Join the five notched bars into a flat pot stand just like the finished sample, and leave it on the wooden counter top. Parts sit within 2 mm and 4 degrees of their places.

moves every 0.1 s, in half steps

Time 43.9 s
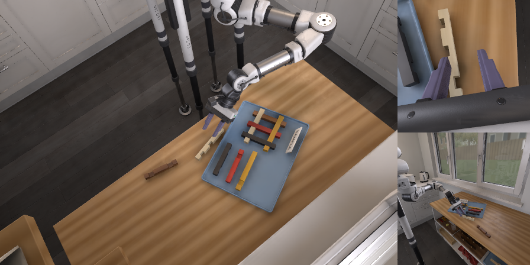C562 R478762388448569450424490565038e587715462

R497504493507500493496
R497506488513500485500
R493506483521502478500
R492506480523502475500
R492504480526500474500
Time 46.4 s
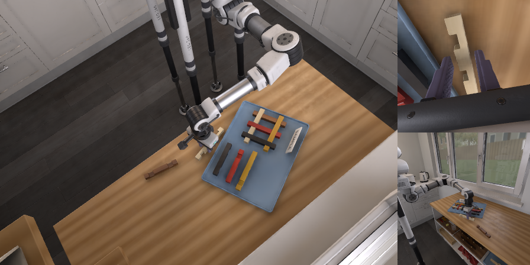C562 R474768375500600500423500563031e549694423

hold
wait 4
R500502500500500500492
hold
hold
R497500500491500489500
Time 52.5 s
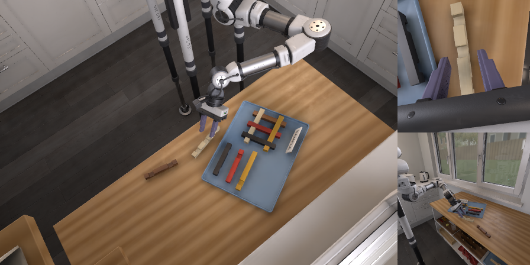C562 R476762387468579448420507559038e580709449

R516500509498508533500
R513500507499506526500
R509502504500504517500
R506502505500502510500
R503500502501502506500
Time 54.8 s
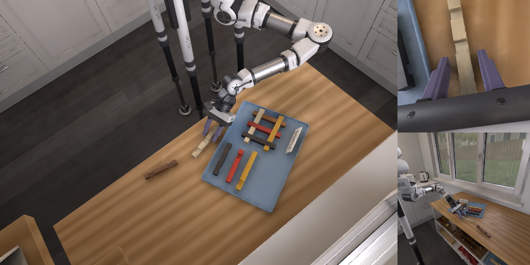C562 R477769385454570445423500564038e585723459

R500500500
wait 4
R500500500500500500493
hold
hold
R500470500500498500500
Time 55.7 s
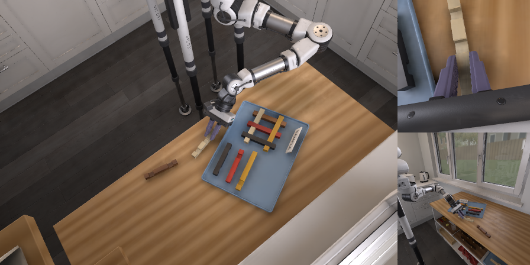C562 R477769385454570445423500564017e585723459

R500438497500492500500e501456491
R491418491500482500500
R477424484500472500500
R458450470500466500500
R440480457498462499500
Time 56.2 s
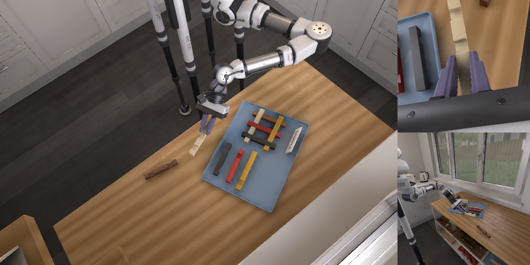C562 R473753382464570438413499549017e579715449

R427496450498460499500
R423500449498460499500
R420500450500460500500e379490398
R420500450500460500500
R420500450498460499500
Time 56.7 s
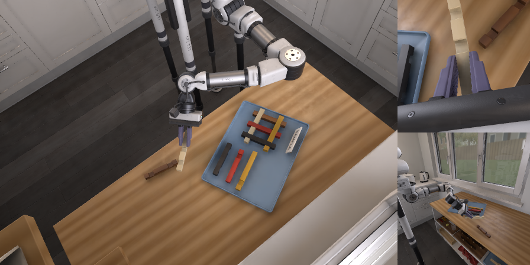C562 R454752370488570430401500517017e551714422

R422500451498460499500
R421500453497460500500
R421500453499460502500
R421502453500462500500
R423502452500462500500
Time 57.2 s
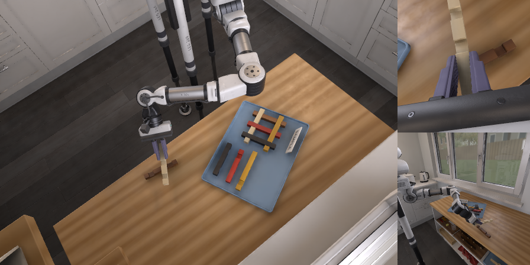C562 R436752359510570429401500485017e517713410

R433506459498464499500
R446512469498468499500
R468532479498478499500
R484546488500488500500e460496504
R496546495500494500500e486492502
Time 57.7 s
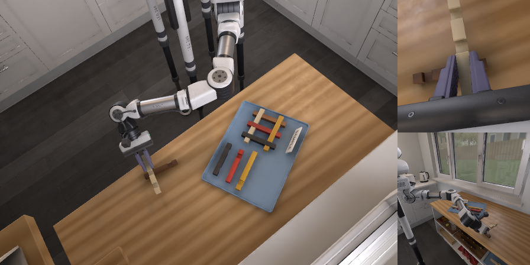C562 R422758351529570435409500459017e493715410

R500528497e490496500
R500518500e497512500
Re498504499
hold
hold
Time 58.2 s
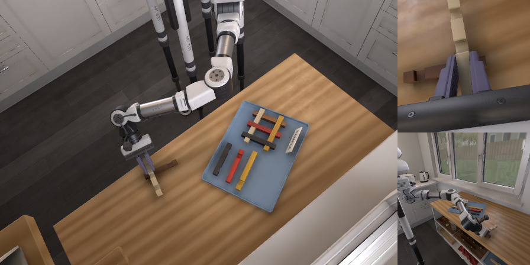C562 R422762350530570435409500458017e492715410

hold
hold
R508502479
R516504460
R518510458
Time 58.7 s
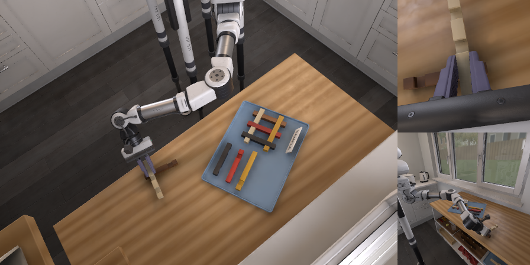C562 R424762346530570435409501458017e493715410

R511514474
R504518488
R501520496
R500522500
R500520500
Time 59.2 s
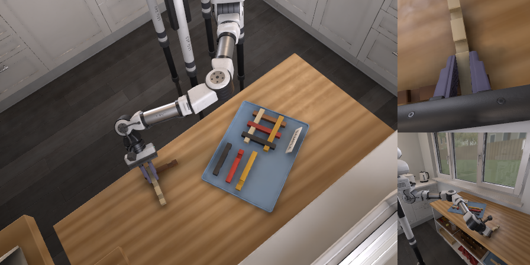C562 R425767343530570435409500458017e493717410

R500516500
R500512500
hold
R500506500
hold
hold
R500506500500500500519
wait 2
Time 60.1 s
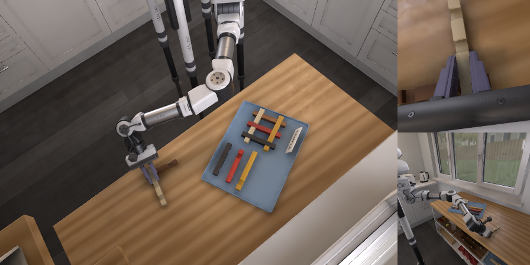C562 R425769343530570435409500458017e493718410

hold
hold
hold
R499484502
R500458500
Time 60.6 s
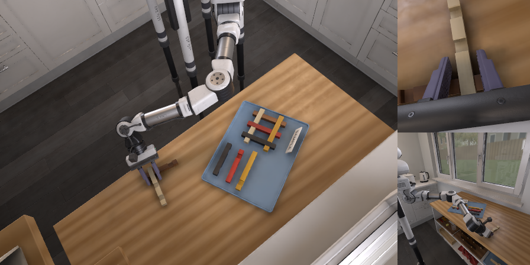C562 R425769343530570435409500458036e493718410

R506430499500506500500
R516412502502512501500
R536424504500520503500
R561458504500528503500
R581490507502532504500
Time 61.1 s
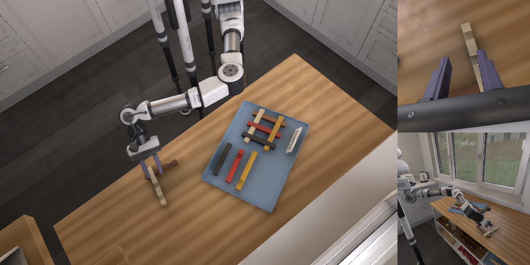C562 R430752344522570432405499468036e507709409

R596502510502534504500
R601504514502534504500
R604504513502532504500
R604504513502532504500
R604504513502532504500
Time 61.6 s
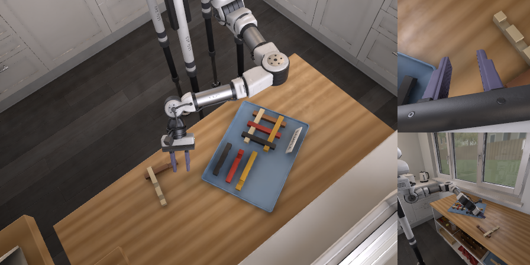C562 R456752347498571430400496499036e543710418

R604502513501534506500
R603502515501534506500
R604502516500534503500
R603504515500532503500
R597508513500530503500
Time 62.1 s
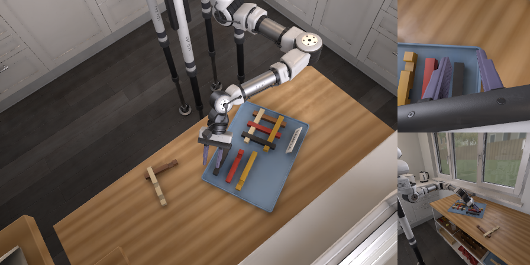C562 R482753350475571434404493528036e572713440

R582516512502526504500e559508575
R566526511500518503500e543508560
R553532509502512501500e527514541
R540532506502508501500e518518530
R528524503500506500500
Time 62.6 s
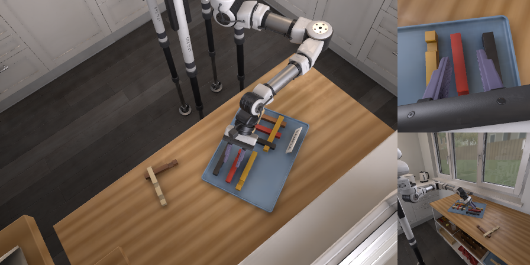C562 R498758353465571439410491542036e583716454

R514512501500504500500
hold
R502502501
hold
R500500500
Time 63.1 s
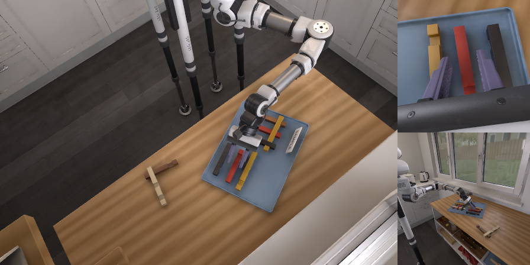C562 R501761353463571440410490543036e583717455

R500504497498500499500
R494520488494500491500
R487536481493500483500
R487534483493500485500
R495522494
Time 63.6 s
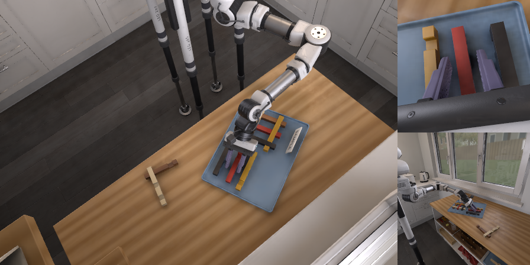C562 R499766350469571437410499544036e581718451

hold
R502502501
hold
R500500500500500500476
R500500500
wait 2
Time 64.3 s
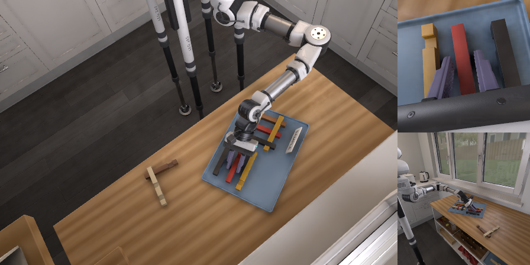C562 R499767350469571437410500544029e581719451

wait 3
R500500500500500500493
hold
hold
R500468500500502500500
R496436499500506500500
R478416496500514500500
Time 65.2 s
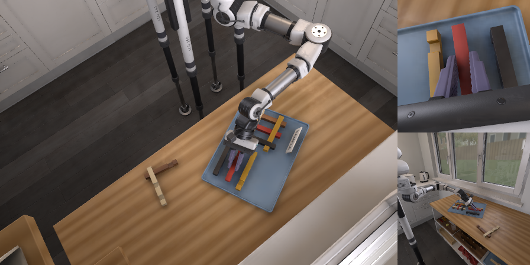C562 R499761350468571437411500545017e581716451

R455426494500522500500
R419454489500528500500
R393484484500530500500
R375500482500532500500
R375504482500530500500
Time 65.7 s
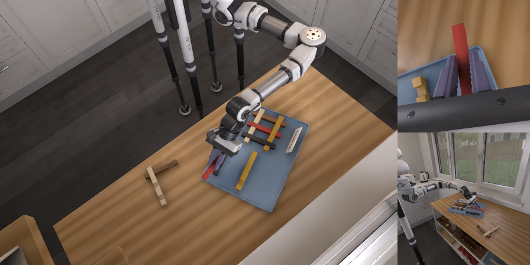C562 R478751347455571446424500565017e572711439

R377502483500530500500
R377502483500530500500
R377502483499532502500
R378504484499532502500
R387506485500530500500
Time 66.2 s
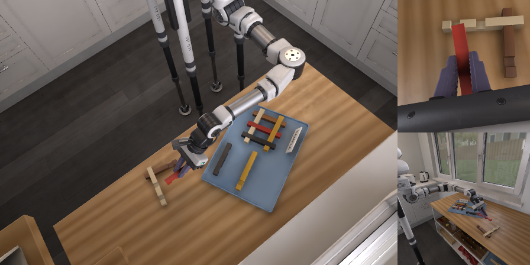C562 R447752343442571461444500583017e552715423

R401510488500528500500
R434530492500520500500
R465548497499510502500
R488546499499504502500
R496532499
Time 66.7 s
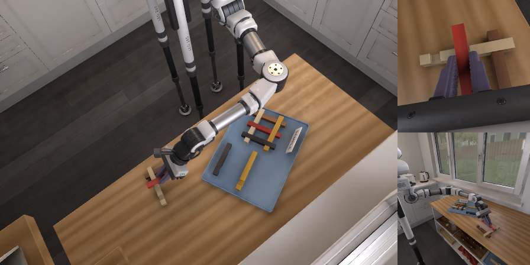C562 R432759341436571470457500590017e539721416

R500516500
hold
hold
hold
R501504498
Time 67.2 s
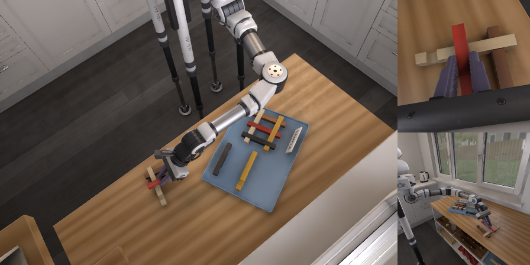C562 R432762341436571470457500590017e539722416

R503512500
R503520500
R500522500
R500522500
R500518500
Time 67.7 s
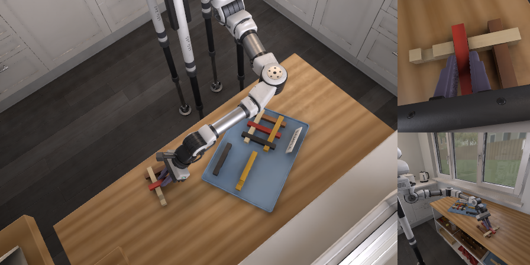C562 R432767341436571470457500590017e539725417

R501516498
R500512500
R500508500
hold
hold
R500506500500500500521
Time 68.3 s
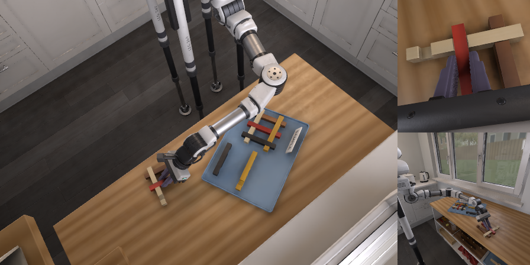C562 R432768341436571470457500590017e539726417

hold
hold
hold
R500498500
hold
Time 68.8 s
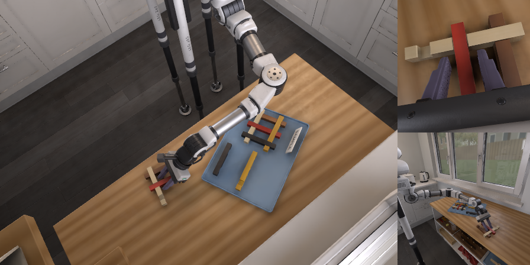C562 R432769341436571470457500590038e539726417

R500482500
R500456500
R507426500500496500500
R520412500502490501500
R546426501503482502500
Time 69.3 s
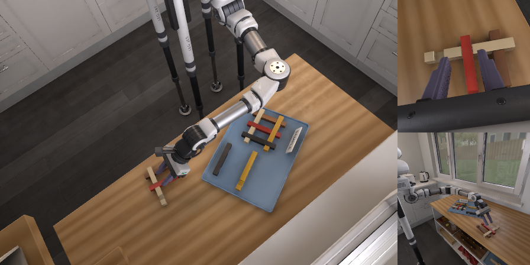C562 R435754341437570467453499588038e541719417

R579462503503476502500
R604492503503472502500
R614502503503472502500
R615502504503474502500
R617502505503474502500
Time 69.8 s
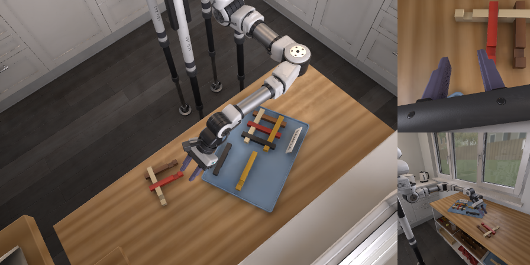C562 R461752342445570455434496575038e559714427

R617504505503474502500
R616504507503474502500
R617504505503474502500
R617504505503474502500
R611508506503474502500
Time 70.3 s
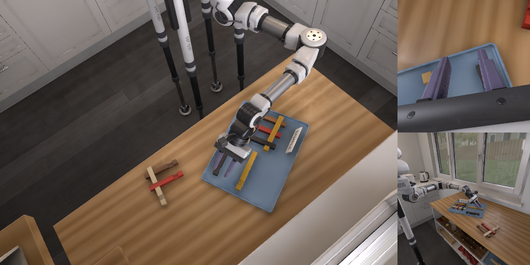C562 R490753343454570445419492558038e575714443

R600516505503478502500
R584526504503482502500
R565534502502488501500
R545532503
R530524502501496498500
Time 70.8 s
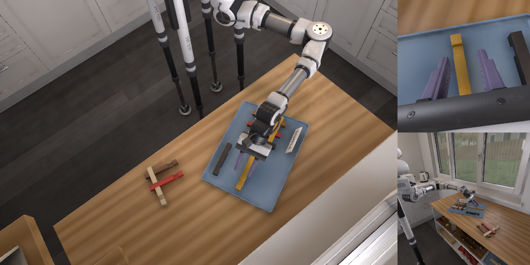C562 R508759344460570441413490548038e582717453

R516514502
R506506502
hold
hold
hold
R492518487494500491500
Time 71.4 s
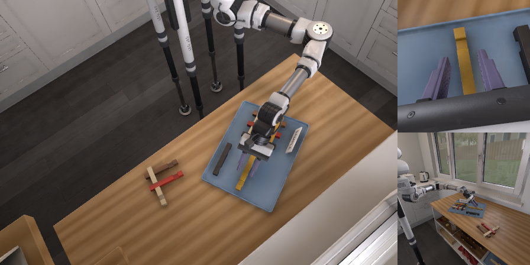C562 R509761345461571441412491547038e583718454

R488536476490500483500
R488536479
R497520490496500495500
R503508500
hold
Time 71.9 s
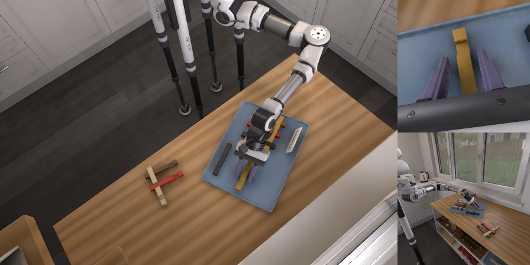C562 R508767341466571438412500547038e581719451

hold
R498500499500500500474
hold
R500500500
hold
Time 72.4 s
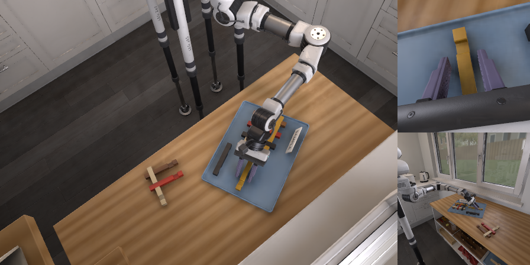C562 R508767341467571438412500547034e580719451

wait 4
R500500500500500500493
hold
hold
R500472500500498500500
R498442499500494500500
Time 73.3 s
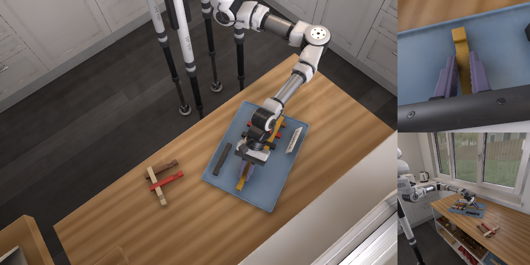C562 R508766341467571438412500547017e581718451

R488420499500486500500
R472422497500478500500
R448448497500468500500
R425478495500464500500
R409498493498462499500e433482422
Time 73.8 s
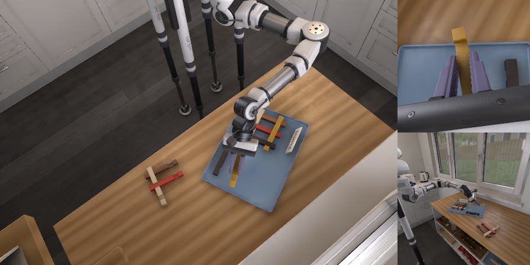C562 R498751341480571432404500528017e575708443

R401502493500462500500e419482417
R399502496500460500500e404484414
R401502498500460500500e395492417
R401502498498462499500
R401504498500462500500
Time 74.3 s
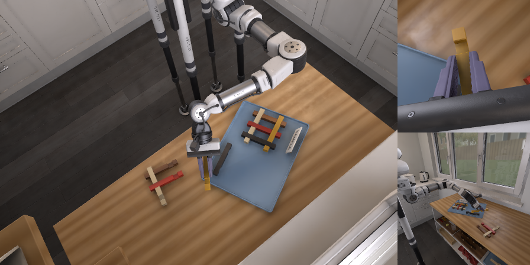C562 R474752340504571430400500494017e551705423

R398502498500462500500
R400502499500462500500
R414508500500466500500
R433516501500470500500
R460532501500480500500
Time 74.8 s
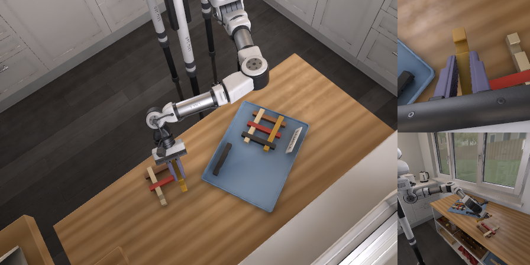C562 R453753339523571434406500466017e521707411

R480546500498490499500
R497544500498496499500
R500530500500498500500
hold
R500504500
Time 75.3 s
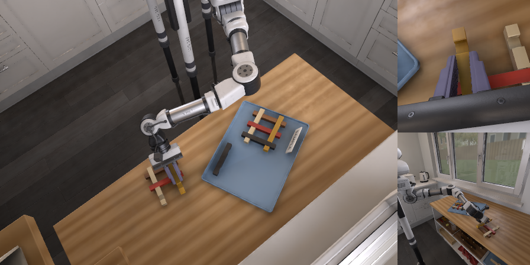C562 R449762339529571436409500459017e516711410

R500500500
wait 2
R500506500500498500500
R502512501
R502520501
R502522501
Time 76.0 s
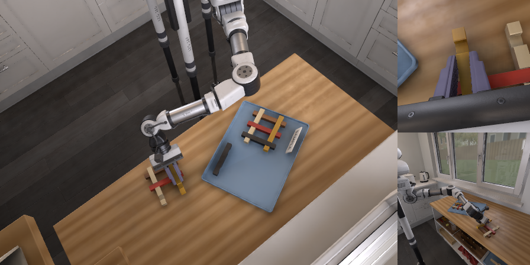C562 R449764339529571436409500458017e516713410

R500522500
R500518500
R500516500
R500512500
R500508500
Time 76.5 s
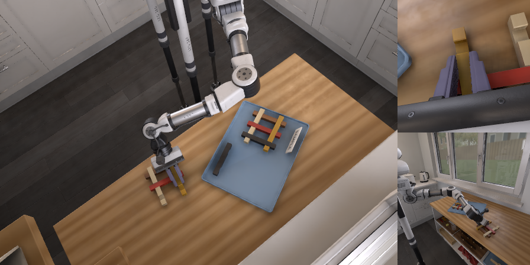C562 R449768339529571436409500458017e515715410

hold
hold
R500504500500500500521
hold
hold
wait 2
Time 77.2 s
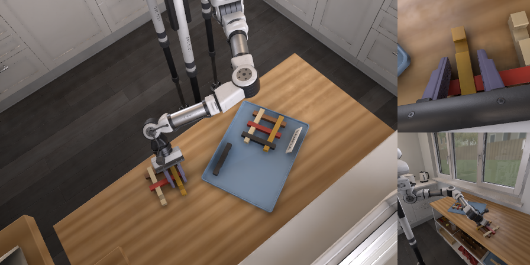C562 R449769339529571436409500458038e515715410

hold
R500482500
R500454500500502500500
R503426502500508500500
R513412507500514503500
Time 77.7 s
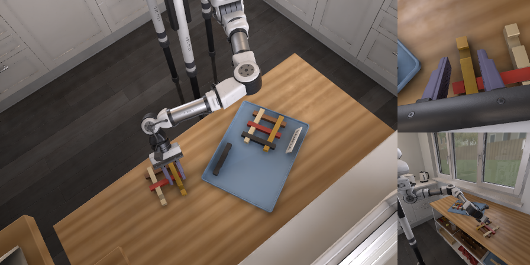C562 R449759340527571435408500462038e517711410

R527424514500522503500
R538456522500532503500
R548484529500538503500
R560494533501538506500
R564494538501538506500
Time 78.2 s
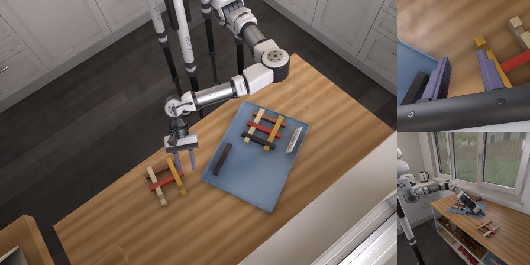C562 R461750346505572430401497489038e540705417

R565494540501540506500
R564494541499540504500
R566494542499538504500
R564494544502538504500
R564494541502538504500
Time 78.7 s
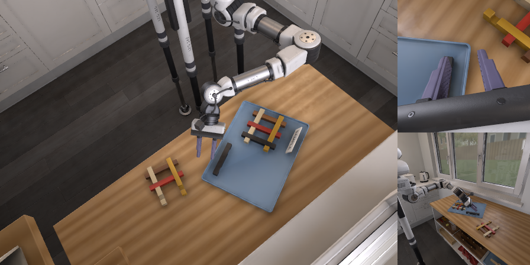C562 R475749356482571432402494520038e568708435

R561498539501536506500
R558510536499530504500
R553520533500524503500e551514573
R546530528502516501500
R535532523502510501500
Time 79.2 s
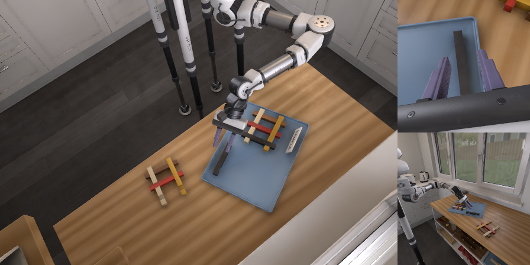C562 R490752366463570439410491543038e583711455

R524526515502506501500
R514516508500504500500
hold
hold
hold
hold
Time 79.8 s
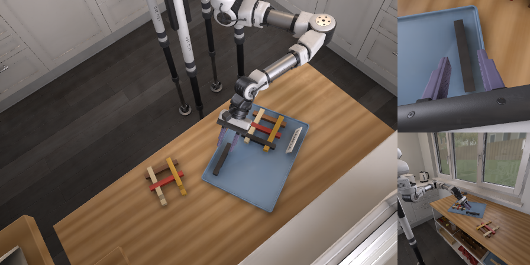C562 R493755367462570440411491545038e586714459

R488522479496500492500
R478544459493500483500
R474558457493500485500
R484552471
R494536488498500499500
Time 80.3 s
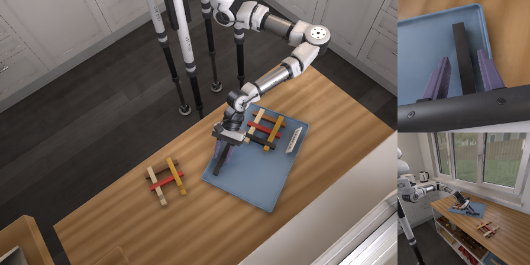C562 R489765360468571437411500546038e581718451

R498520496
hold
R500504500
hold
R500500500500500500474
hold
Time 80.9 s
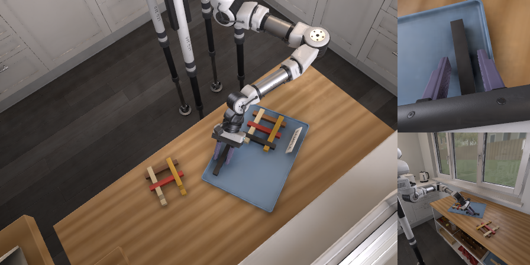C562 R488767359468571437411500546038e580720450

R500500500
hold
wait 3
R500500500500500500493
hold
hold
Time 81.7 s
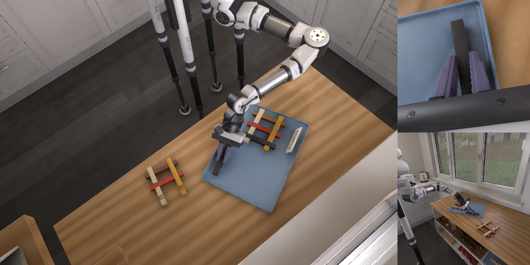C562 R488767359468571437411500546017e580720450

R500472500
R498442499500504500500
R487418493500512500500e500440493
R472422485500520500500
R443448466500526500500
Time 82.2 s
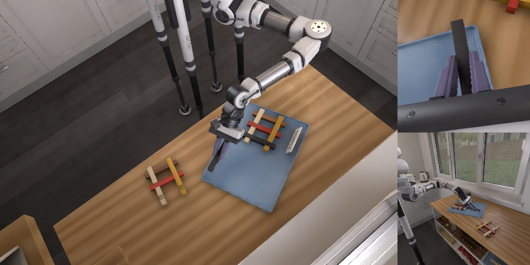C562 R485752357462571441416500554017e579710449

R422482451500530500500
R406498442500532500500
R404502441500532500500
R402500442499532502500
R404502441499532502500
